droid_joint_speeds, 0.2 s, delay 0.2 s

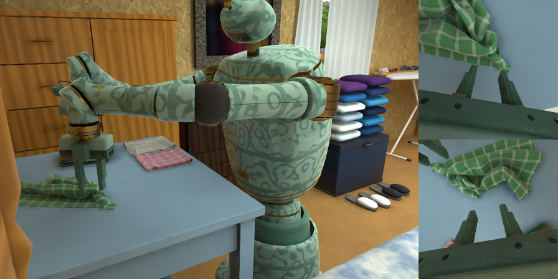R joints 91 23 -51 80 116 -126 40, 641 -124 942, 17 25 -95, 79 -62 -2, 41. L joints 109 4 -93 51 129 -110 -42, 651 48 881, 1 1 -100, -83 56 0, 39. Torso joints 191. Base. Camera 748 785 1204, -48 -83 -30, -86 50 -1

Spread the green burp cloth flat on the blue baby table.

[0.00, 0.00, 0.00, 0.00, 0.00, 0.00, 0.00, 0.63, -0.10, 0.04, -0.03, 0.09, -0.09, 0.08, 0.04, 0.65, 0.000, 0.000, 0.000, 0.00]
